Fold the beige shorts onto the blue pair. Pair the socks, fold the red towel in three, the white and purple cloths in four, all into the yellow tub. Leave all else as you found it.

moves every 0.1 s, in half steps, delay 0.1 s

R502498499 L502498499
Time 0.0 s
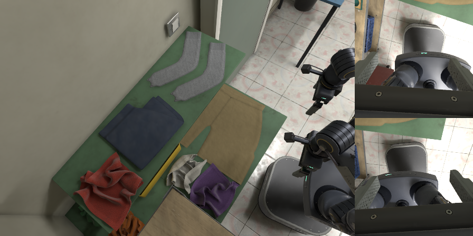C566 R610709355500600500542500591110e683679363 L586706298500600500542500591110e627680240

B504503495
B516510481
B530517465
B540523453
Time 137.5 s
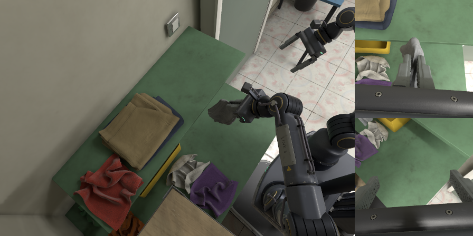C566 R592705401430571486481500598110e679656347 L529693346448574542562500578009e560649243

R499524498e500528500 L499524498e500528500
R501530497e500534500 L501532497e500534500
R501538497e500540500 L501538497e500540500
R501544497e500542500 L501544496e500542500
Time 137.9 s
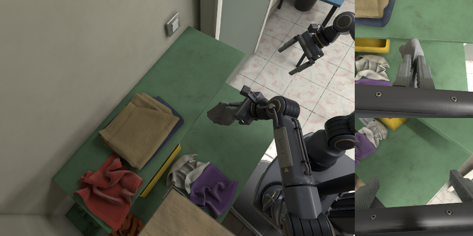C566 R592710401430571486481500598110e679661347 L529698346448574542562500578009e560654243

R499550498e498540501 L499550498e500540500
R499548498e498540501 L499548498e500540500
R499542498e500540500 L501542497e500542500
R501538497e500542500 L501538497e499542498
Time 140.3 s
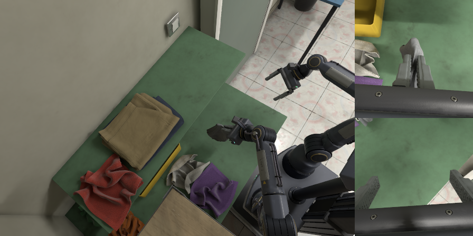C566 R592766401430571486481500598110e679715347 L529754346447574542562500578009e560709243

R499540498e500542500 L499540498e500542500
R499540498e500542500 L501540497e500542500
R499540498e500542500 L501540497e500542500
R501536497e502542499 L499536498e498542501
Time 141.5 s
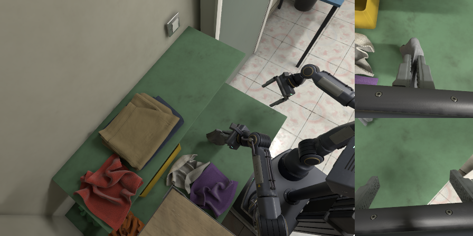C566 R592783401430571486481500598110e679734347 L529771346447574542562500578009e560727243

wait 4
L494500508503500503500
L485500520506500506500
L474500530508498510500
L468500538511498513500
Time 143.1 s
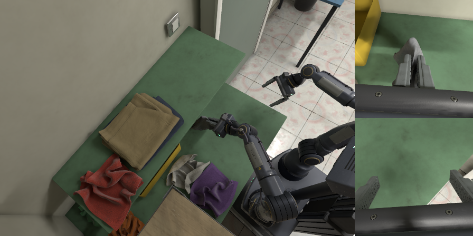C566 R592783401430571486481500598110e679734347 L511772366433555550559500580009e570725262

L457502531507498508500
L457502529507496508500
L454504528505496509500
L454504528504496507500
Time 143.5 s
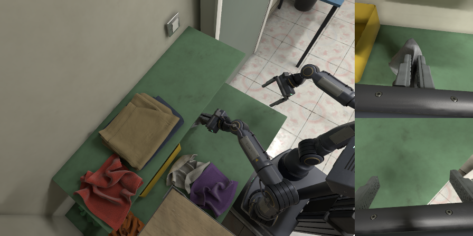C566 R592783401430571486481500598110e679734347 L502772373428547551558500582009e572726272

L452504528506496506500
L452504528506496506500
L454506528504496507500
L454506526504496507500
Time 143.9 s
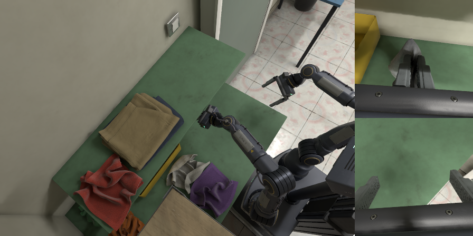C566 R592783402430571486481500598110e679734347 L491774380424542550555500584009e572729284

L452506526504496507500
L454504526504496505500
L457504523504496505500
L456504521504496505500
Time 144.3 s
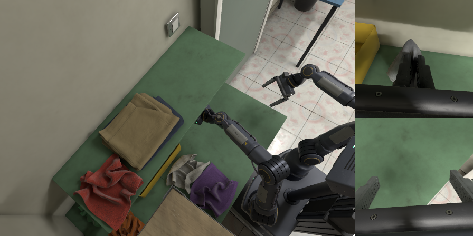C566 R592783402430571486481500598110e679734347 L481776386421537549552500585009e570733295

L458502520503496503500
L461502517
L460502513501496502500
L458502507
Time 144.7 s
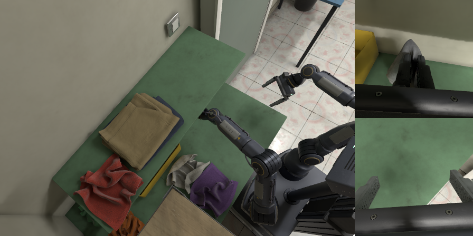C566 R592783402430571486481500598110e679734347 L472777391419535547550500587009e565738302

L456500502501496502500
L454500494503496501500
L450500489
L448500481501498502500
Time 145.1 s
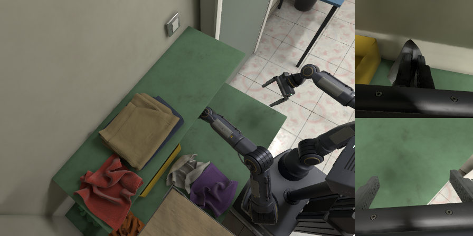C566 R592783401430571486481500598110e679734347 L462777392417534545547500588009e559741306

L446500476501496502500
L445500474
L442500471501496502500
L446498469
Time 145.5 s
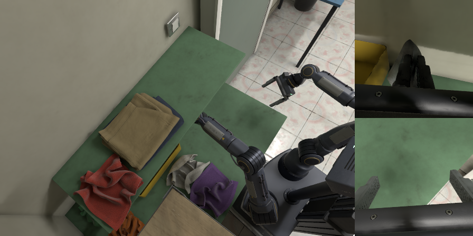C566 R592783401430571486481500598110e679734347 L451778387416533543546500589009e552743306

L458500474500498500500
L468498479
L483498487
hold
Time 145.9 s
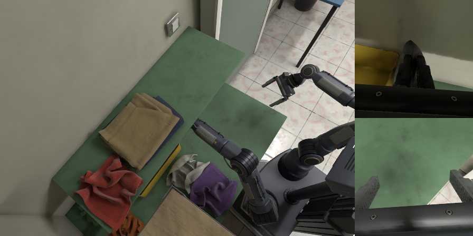C566 R592783401430571486481500598110e679734347 L441778382415533542544500590009e546745304

L501498497
hold
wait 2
L497498490500496500500
L492498482500494500500
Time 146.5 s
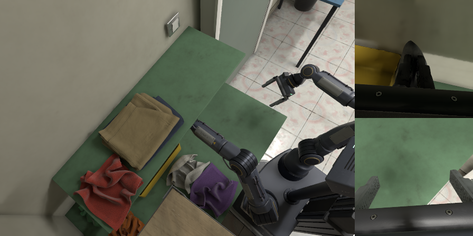C566 R592783401430571486481500598110e679734347 L440778382415533542544500590009e545745304

L485500473502494499500
L481500466502492499500
L479500463500492500500
L480500464500492500500
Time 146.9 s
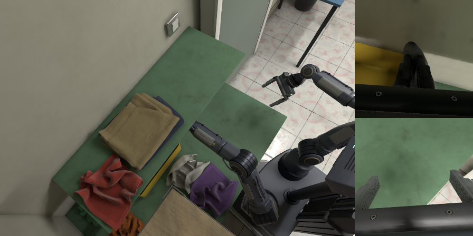C566 R592783401430571486481500598110e679734347 L437778377413533538540500592009e545744303

L480500464499492498500
L480502464499492498500
L480502464499492498500
L481502466499492498500
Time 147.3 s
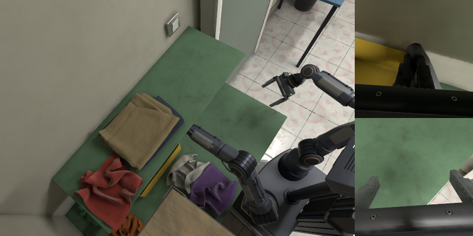C566 R592783401430571486481500598110e679734347 L433779370412534533535500594009e544744302

L481502468499494498500
L479504467499494498500
L479504467499496498500
L481504468499496496500
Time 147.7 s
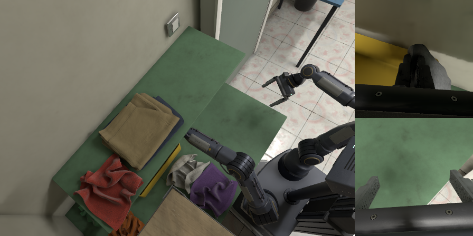C566 R592783401430571486481500598110e679734347 L428780363411535528530500595009e542744300

L481504468499496496500
L482504470
L479506469499498498500
L480506471501498496500
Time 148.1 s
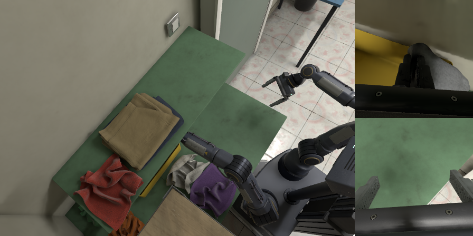C566 R592783401430571486481500598110e679734347 L424781357411538526528500596008e539743297

L480506471500500494500
L480508471498500494500
L479510473498500494500
L479512475498500492500
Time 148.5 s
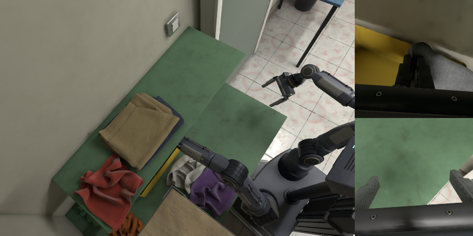C566 R592783401430571486481500598110e679734347 L419783351412541525527500596008e534743292

L479514475498500492500
L477516476497500490500
L478520478499500490500
L477520476499500490500
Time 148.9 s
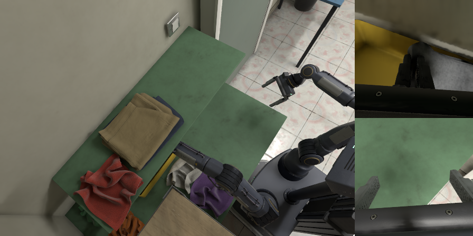C566 R592783401430571486481500598110e679734347 L415786346415547524528500596008e528745288

L478520478497500490500
L478518478497500490500
L478520478496500489500
L477520476497500490500
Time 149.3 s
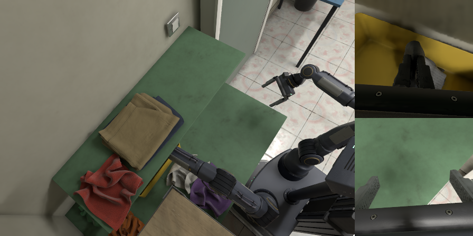C566 R592783401430571486481500598110e679734347 L410791341419554523528500596008e522749285

L480520477497500490500
L482518476499500490500
L482518476499500492500
L482520476498500492500
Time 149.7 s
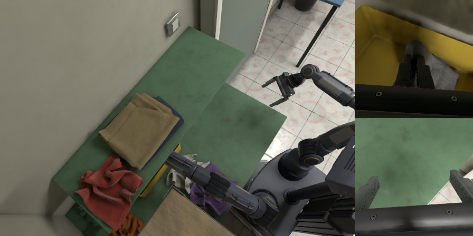C566 R592783401430571486481500598110e679734347 L405795337423560522528500596008e516753282

L482520476498498492500
L484518476498498492500
L484520476498500492500
L484520476498500492500
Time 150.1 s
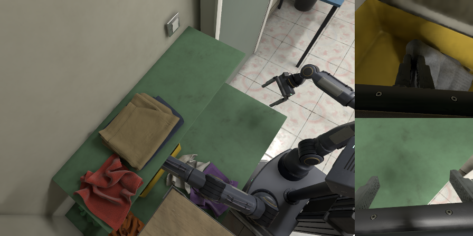C566 R592783401430571486481500598110e679734347 L401800331427565520527500596008e512758281

L487516481498500494500
L491510486499500496500
L495504491
hold
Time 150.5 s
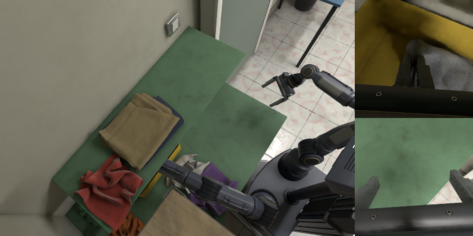C566 R592783401430571486481500598110e679734347 L398804327430569520527500596008e508762280

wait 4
L503496501
hold
hold
L502500499501500497500
L499506496501498496500
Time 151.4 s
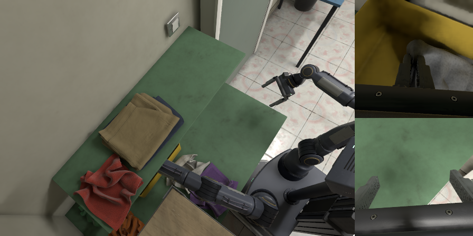C566 R592783401431571486481500598110e679734347 L397804327430569519527500596008e508762280

L497516490498496494500
L494520489498496494500
L494522489498496494500
L494520489498494494500
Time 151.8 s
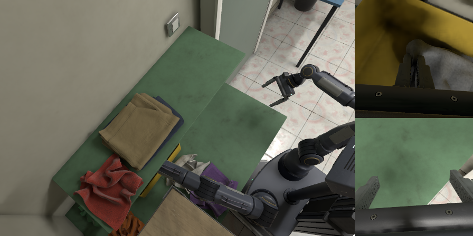C566 R592783401430571486481500598110e679734347 L396807326433572518525500597008e506766281

L494520489498494492500
L492520490500496494500
L496516493501496496500
L498512492499496496500
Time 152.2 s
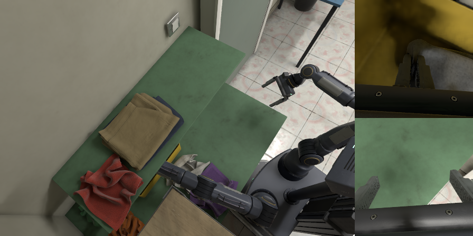C566 R592783401431571486481500598110e679734347 L395812324436575515522500598008e503771283

hold
hold
hold
hold
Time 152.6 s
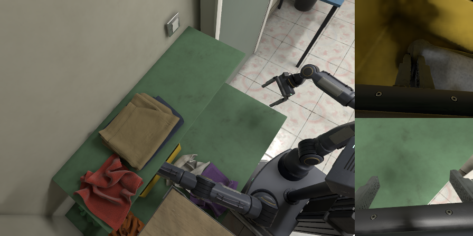C566 R592783401430571486481500598110e679734347 L394814323437577513520500598008e502774283

L499498498500500500497
L498498494500500500508
L498498492
L498498492500500500518
L498498492
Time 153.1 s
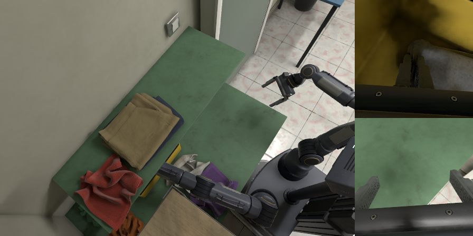C566 R592783401430571486481500598110e679734347 L393814323437577513520500598010e502774283

L498496494500500500509
L499494496
L501494496500500500506
L501494497501500502500
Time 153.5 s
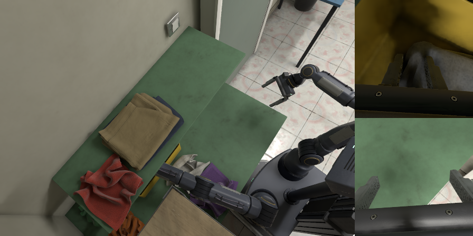C566 R592783401431571486481500598110e679734347 L393813322437577513520500598033e501776283

L501490497501500502505
L504484499501500504500
L504476501502500506504
L504468501502500508500
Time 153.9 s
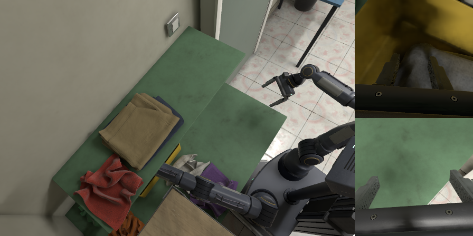C566 R592783401431571486481500598110e679734347 L393812321436576513520500598044e502774282

L504466501501500510500
L506472500501500508500
L506478500502500506500
hold
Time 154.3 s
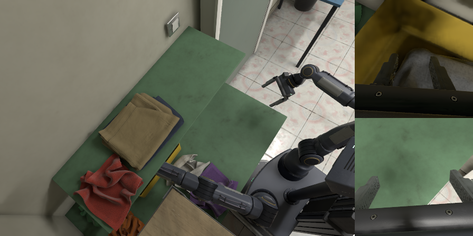C566 R592783401430571486481500598110e679734347 L393806322432572514520500598048e505768281

L502496499500500500503
L502498499500500500500
hold
hold
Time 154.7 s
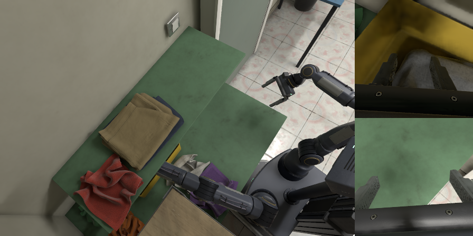C566 R592783401431571486481500598110e679734347 L394804322431571514520500598051e505766281

hold
L506486506502502506500
L511472515502504514500
L520458523505504522500
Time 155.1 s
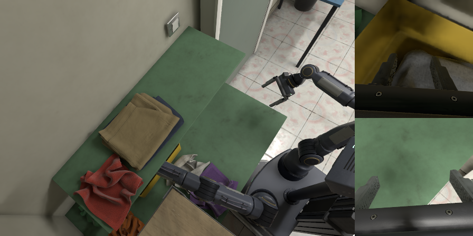C566 R592783401431571486481500598110e679734347 L394803323429568516522500598051e506765280

L526454529506506523500
L531452530506506523500
L535456529507506521500
L536462526506504517500
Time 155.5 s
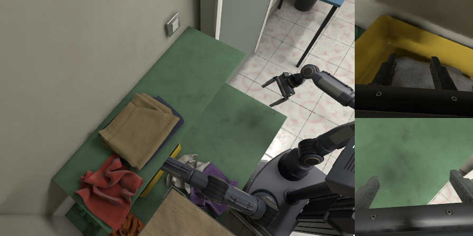C566 R592783401431571486481500598110e679734347 L399794328420556520525500597051e515754280

L538470526504502513500
L540478525
L542486520
L548488518
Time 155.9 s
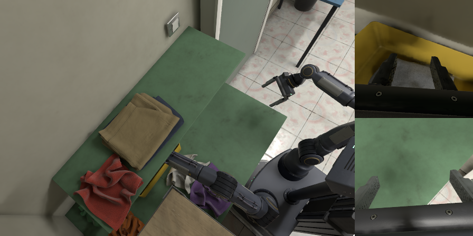C566 R592783401431571486481500598110e679734347 L408788335415548524527500596051e524746282

L553492514
L559492512
L559494508500498500500
L561494505e546474500
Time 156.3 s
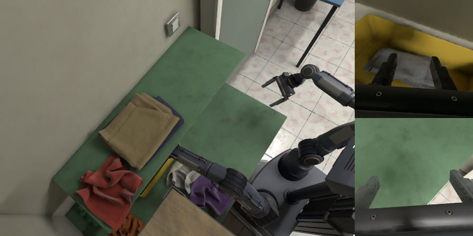C566 R592783401431571486481500598110e679734347 L420786338415548524527500596051e533741284

L561494501
L556494498
L556494498500498500500
L556496497499498498500
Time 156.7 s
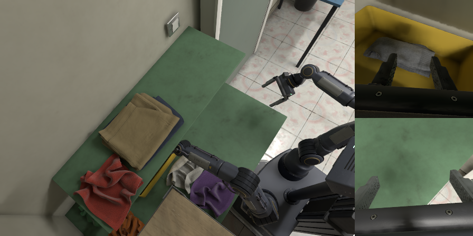C566 R592783401430571486481500598110e679734347 L432785339415548523526500597051e543735283

L559496493498498494500
L558498490498498492500
L558498490498498492500
L558498490498500492500
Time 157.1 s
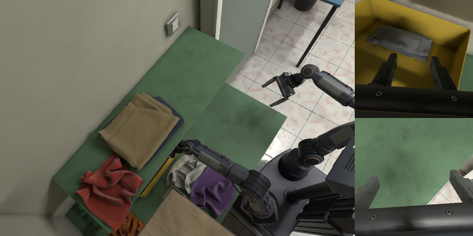C566 R592783401430571486481500598110e679734347 L445785338417551521525500597051e551731279

L559498487497500490500
L558498483496498489500
L556498484496498489500
L554494485499500490500
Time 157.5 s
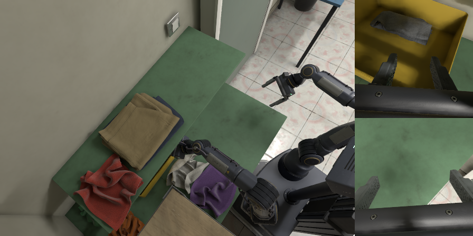C566 R592783401430571486481500598110e679734347 L457784335420557520524500597051e556728271

L554492485499500490500
L553488483496500489500
L551482483496500487500
L551476481497500484500
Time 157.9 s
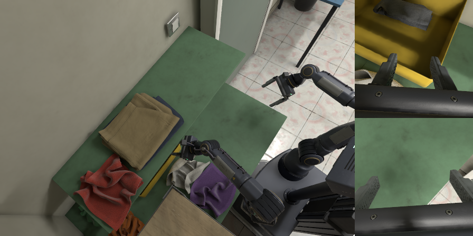C566 R592783401430571486481500598110e679734347 L469782332425564519524500597051e558726261

L551472481497500484500
L549470482495500485500
L546468481495500485503
L546468481498498486500
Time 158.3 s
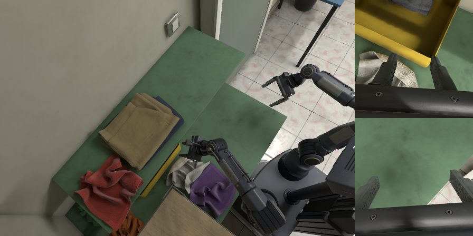C566 R592783401430571486481500598110e679734347 L480776328433573517524500597051e558727252

L546468481498500486519
L544468481495500485500
L542466482495500485529
L535472484496500489500
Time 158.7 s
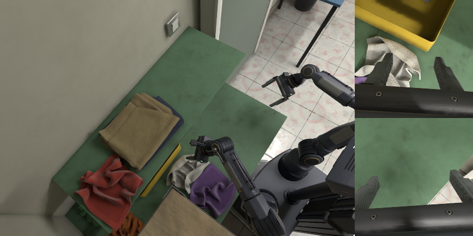C566 R592783401430571486481500598110e679734347 L489769325442580515524500597071e557727246

L523478488499500492500
L513488494
hold
hold
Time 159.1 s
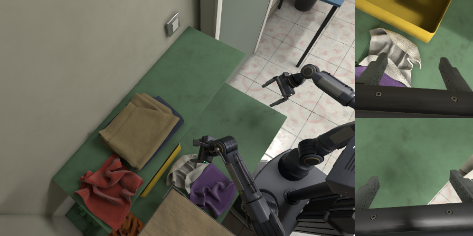C566 R592783401430571486481500598110e679734347 L494766323446583514524499597080e557728243

hold
hold
hold
L499500498
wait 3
R501496497 L499496498
R501492497e500494500 L499492498e501492504
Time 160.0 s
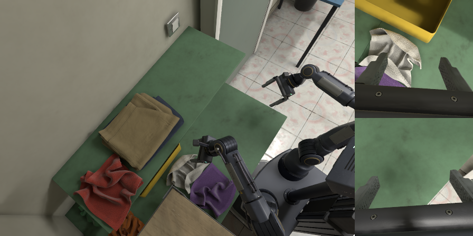C566 R592783401430571486481500598110e679734347 L494766323446583514524500597080e557728244

R502484499e500484500 L501484497e501484504
R500476500e500476500 L502476499500500500500e501476502
R499468498e500468500 L501468497e499468503
R501460497e500460500 L501460497e498460501
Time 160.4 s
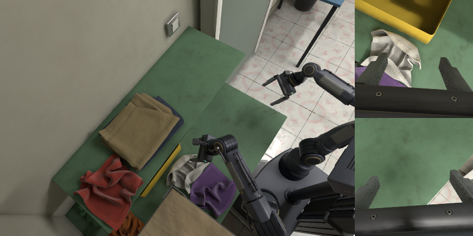C566 R592779401430571486481500598110e679731347 L493762323446583514524500597080e557725244

R501454497e502458499 L501454497e500458500
R501446497e502458499 L501448497e501456502
R501448497e500458500 L502448499e501458504
R501454497e500458500 L501454497e499458503
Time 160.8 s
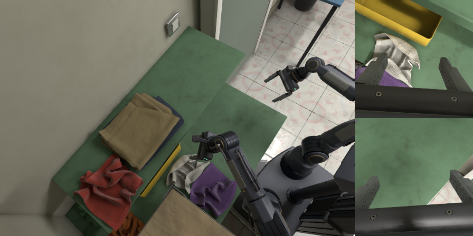C566 R592769401430571486481500598110e679722347 L494752323446583514524500597080e557716244

R499456498e500458500 L501456497e498458501
R499456498e500458500 L499456498e500458500
R501460497e500458500 L499460498e500458500
R502460499e500458500 L501460497e500458500
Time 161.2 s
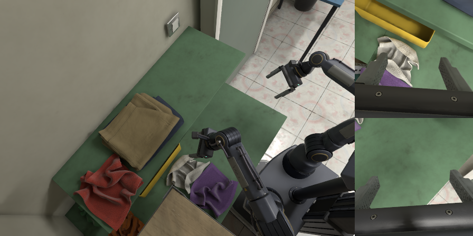C566 R592759401430571486481500598110e679713347 L493742323446583514524500597080e557707244

R502456499e500458500 L501456497e500458500
R499456498e500458500 L502456499e500458500
R499456498e500458500 L501456497e501458502
R501458497e500460500 L501460497e500460500
